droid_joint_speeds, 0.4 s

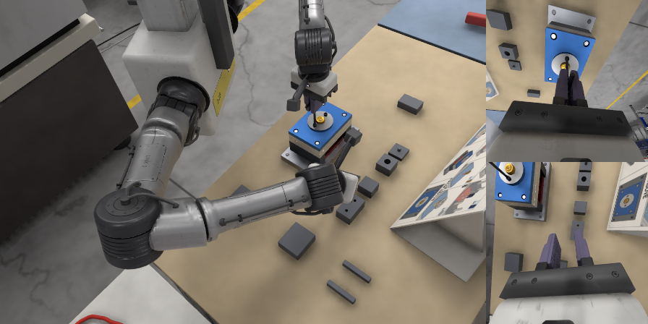R joints -21 114 18 119 143 -48 122, 430 -303 179, 16 63 -76, 97 -24 0, 26. L joints 142 -5 -119 106 142 -56 141, 350 -101 189, 0 0 -100, -88 48 0, 4. Torso joints 242. Base. Camera 459 -827 967, -25 55 -80, 96 22 -15

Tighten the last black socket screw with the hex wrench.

[0.00, 0.00, 0.00, 0.00, 0.00, 0.00, 0.00, 0.72, -0.01, -0.02, -0.01, 0.02, -0.01, 0.04, 0.03, 1.00, 0.000, 0.000, 0.000, 0.000]
